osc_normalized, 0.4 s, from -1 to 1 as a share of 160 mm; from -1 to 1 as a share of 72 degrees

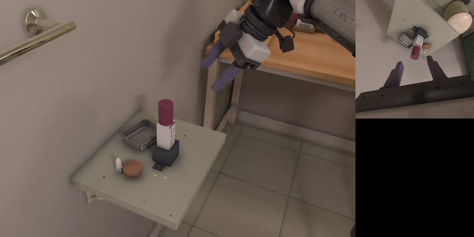R 627 -432 253, 37 -39 -84, 26 91 -31, 56. Camera 1015 13 571, -45 -66 -60, -83 55 2

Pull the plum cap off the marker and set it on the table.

[0.226, -0.139, -0.012, 0.104, -0.229, -0.324, -0.02]
